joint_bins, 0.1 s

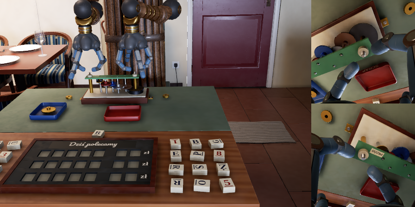R joints 24 -7 -27 110 -4 -103 -64, 483 -198 902, 0 -1 -100, 40 92 0, 37, tips 0 -32 165, 146 0 158, 0 25 162, -142 0 161. L joints -22 2 -7 100 0 -103 -45, 495 16 901, -1 1 -100, -28 96 1, 37, tips 0 32 165, 144 0 159, 0 -24 162, -146 0 158. Torso joints 601. Base. Camera 2003 87 1337, -93 1 -37, 3 100 -3

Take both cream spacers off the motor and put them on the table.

128 128 128 126 128 131 128 45 128 131 128 128 128 128 128 128 127 128 128 128 128 128 128 125 128 131 128 45 128 126 127 128 128 128 128 130 128 128 128 128 128 128 128 128
